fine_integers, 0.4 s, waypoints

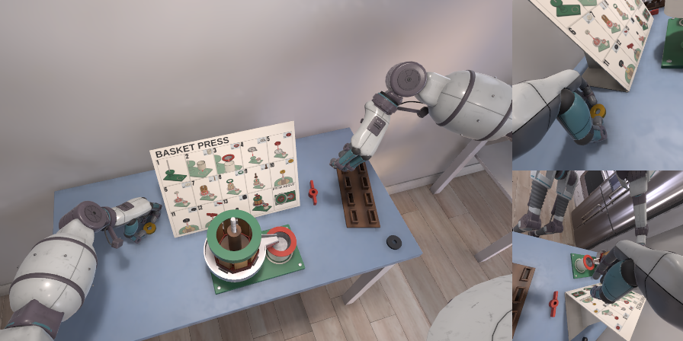R 610 -255 265, 29 27 -92, -60 80 4, 17, tips 21 39 154, 30 77 154, 6 77 155. L 800 290 4, -10 -9 -99, -54 84 -2, 17, tips 24 -31 133, 26 -83 135, 8 -54 90. Base. Camera 248 231 1018, 48 -28 -83, -48 -88 3
61029,-25532,26520,-8608,26218,2370,1714,2114,3930,15354,2987,7676,15412,589,7692,15476,80019,29044,441,8437,-29029,891,1659,2445,-3149,13323,2590,-8254,13500,838,-5440,8962,0,0,0

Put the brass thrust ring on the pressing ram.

61011,-25516,26486,-8544,26196,2342,1717,2115,3895,15352,2981,7718,15425,591,7718,15475,79955,29142,1377,8431,-29027,887,147,2443,-3674,13143,2683,-7561,13326,840,-5445,8507,7,-35,-1
